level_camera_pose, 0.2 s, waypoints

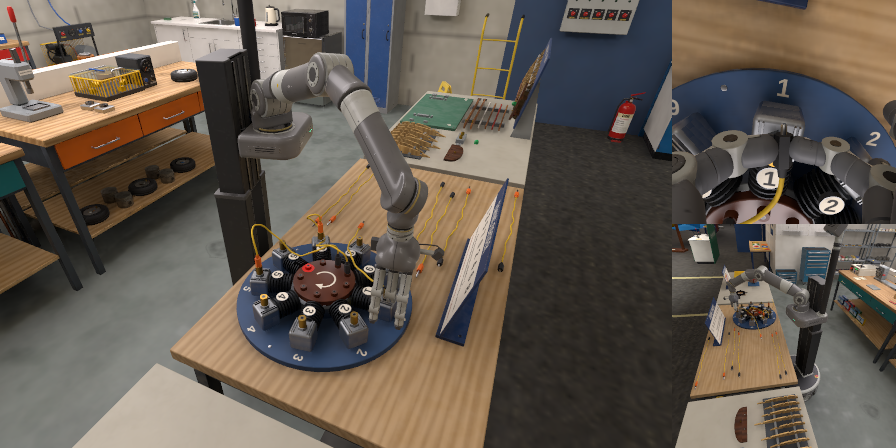R 143 696 736, 0 100 0, -31 0 -95, 8, tips 0 -17 157, 30 95 176, 0 14 160, -30 95 176. Base. Camera 1644, 0 56 83, 100 0 0
R536674434500600500469500405008t500500500i500500500m500500500r500500500 B500500500

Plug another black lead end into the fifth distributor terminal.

R536677434500600500469500405000t500506498m500489495
